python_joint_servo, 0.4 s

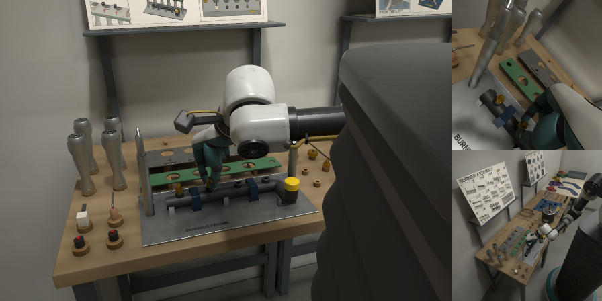R joints -22 18 109 -15 -66 63, 307 -385 58, 1 1 -100, 66 -75 0, 3, tips 15 34 124, 16 59 125, 6 45 63, -11 43 56, -22 41 51. Torso joints 462. Base. Camera 191 156 393, 13 -89 -44, -99 -14 -2
arm.servo_j([-0.387, 0.322, 1.898, -0.265, -1.144, 1.101])
arm.gripper.move(0.003)
arm.move_thumb(0.015, 0.034, 0.124)
arm.move_index(0.016, 0.059, 0.125)
arm.move_middle(0.006, 0.045, 0.063)
arm.move_ring(-0.011, 0.043, 0.056)
arm.move_little(-0.022, 0.041, 0.051)
torso.move(0.462)
base.move(0.000, 0.000, 0.000)

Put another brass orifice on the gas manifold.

arm.servo_j([-0.096, 0.145, 1.671, -0.490, -1.697, 1.742])
arm.gripper.move(0.000)
arm.move_thumb(0.018, 0.045, 0.121)
arm.move_index(0.018, 0.049, 0.122)
arm.move_ring(-0.010, 0.042, 0.056)
arm.move_little(-0.021, 0.041, 0.052)
